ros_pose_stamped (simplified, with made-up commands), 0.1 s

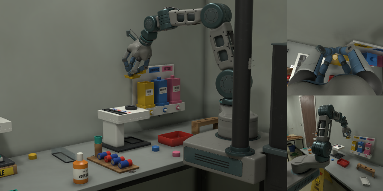R 689 -63 316, 62 -2 -78, -47 -81 -35, 14, tips 0 -9 156, 13 0 157, 0 24 157, -25 0 157. Base. Camera -803 1274 528, 71 -68 -16, -69 -72 -1
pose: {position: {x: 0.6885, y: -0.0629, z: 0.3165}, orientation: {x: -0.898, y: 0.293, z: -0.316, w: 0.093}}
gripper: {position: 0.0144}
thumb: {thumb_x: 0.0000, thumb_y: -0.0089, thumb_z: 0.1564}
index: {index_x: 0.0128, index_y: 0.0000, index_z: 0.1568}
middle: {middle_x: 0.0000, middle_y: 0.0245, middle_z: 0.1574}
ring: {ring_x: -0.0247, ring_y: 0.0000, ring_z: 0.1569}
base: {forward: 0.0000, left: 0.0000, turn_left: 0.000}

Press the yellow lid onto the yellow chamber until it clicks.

pose: {position: {x: 0.6959, y: -0.1164, z: 0.3185}, orientation: {x: -0.895, y: 0.297, z: -0.319, w: 0.090}}
gripper: {position: 0.0000}
thumb: {thumb_x: 0.0000, thumb_y: -0.0069, thumb_z: 0.1557}
index: {index_x: 0.0091, index_y: 0.0000, index_z: 0.1552}
middle: {middle_x: 0.0000, middle_y: 0.0198, middle_z: 0.1555}
ring: {ring_x: -0.0210, ring_y: 0.0000, ring_z: 0.1555}
